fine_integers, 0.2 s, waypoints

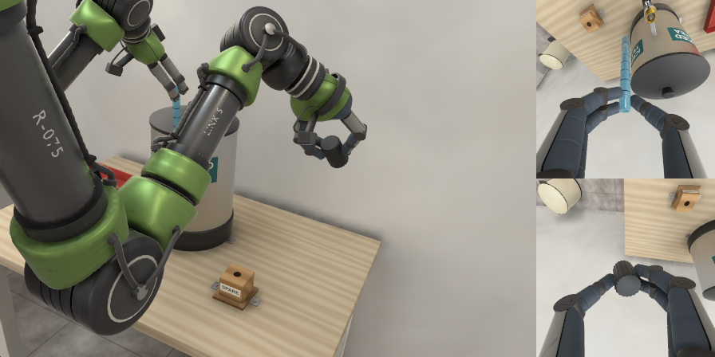R 600 -110 444, 56 11 -82, -48 85 -21, 24, tips 0 -22 145, 12 19 146, -12 20 145. L 502 243 452, 56 -3 -83, 8 100 2, 8, tips 0 13 145, 12 -12 144, -12 -12 143. Base. Camera 60 -545 724, 60 65 -46, 76 -64 10
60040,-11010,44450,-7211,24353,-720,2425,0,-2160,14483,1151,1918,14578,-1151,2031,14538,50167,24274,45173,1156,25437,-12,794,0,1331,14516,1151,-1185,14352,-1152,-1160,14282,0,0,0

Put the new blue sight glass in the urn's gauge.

60011,-10993,44476,-7213,24354,-729,918,0,228,13488,1151,231,13899,-1152,113,13817,48497,28621,44504,-572,25638,705,0,0,622,14273,1151,-566,14080,-1151,-614,14064,7,-5,3
